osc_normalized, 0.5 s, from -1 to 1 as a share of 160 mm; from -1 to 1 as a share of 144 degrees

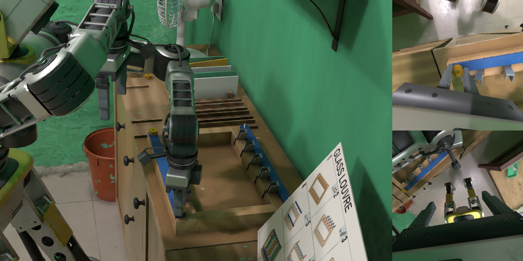R 278 -24 326, 0 0 -100, 0 -100 0, 110. L 431 -17 69, 0 0 -100, 0 100 0, 25. Base. Camera 638 -1161 941, -13 86 -50, 98 18 5

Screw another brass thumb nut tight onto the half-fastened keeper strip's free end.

[0.000, 0.000, 0.000, 0.000, 0.000, 0.000, -1.00, 0.001, -0.002, -0.002, -0.001, 0.001, -0.010, 0.37, 0.000, 0.000, 0.000]
